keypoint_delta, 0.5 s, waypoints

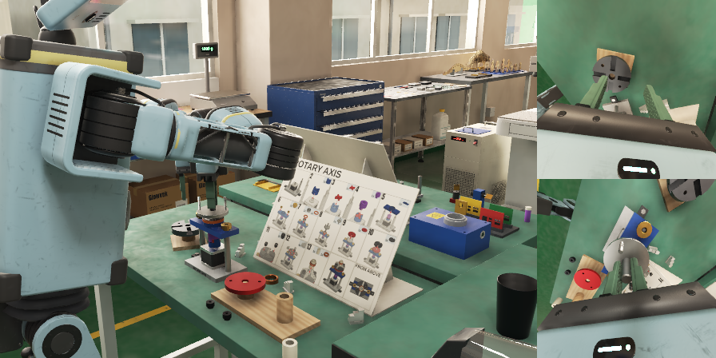R -152 459 1358, 1 100 0, 9 0 100, 16. L -220 502 1560, 0 100 0, 98 0 20, 64. Base. Camera 643, 0 28 96, 100 2 0

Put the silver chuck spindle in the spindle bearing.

R500511500500501515497501484 L499500500 B500500500
